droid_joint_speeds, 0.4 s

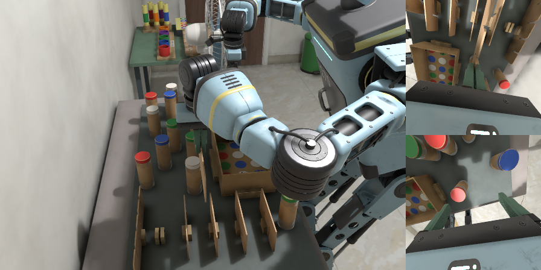R joints 108 59 -84 130 90 -93 71, 377 -244 186, 1 0 -100, 0 -100 0, 110. L joints 105 43 -74 104 -93 102 -25, 493 213 219, 1 0 -100, 100 8 1, 2. Torso joints 449. Base. Camera 475 909 752, 1 -81 -58, -100 1 -3

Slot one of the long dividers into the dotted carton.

[0.00, 0.00, 0.00, 0.00, 0.00, 0.00, 0.00, 0.00, 0.02, -0.27, -0.05, 0.50, 0.10, 0.01, 0.79, 1.00, 0.000, 0.000, 0.000, 0.000]
